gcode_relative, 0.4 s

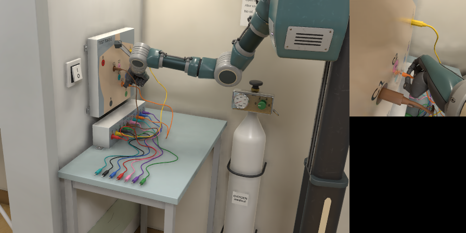R 599 -449 181, 48 -12 -87, -24 -97 0, 0, tips 16 37 106, 18 57 109, 6 45 63, -10 43 56, -22 42 51. Base. Camera 222 1074 656, 11 -93 -36, -99 -13 4

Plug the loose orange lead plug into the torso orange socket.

G91 G1 X8.7 Y-0.5 Z0.1
M100 (base) -0.1 0.0 0.0
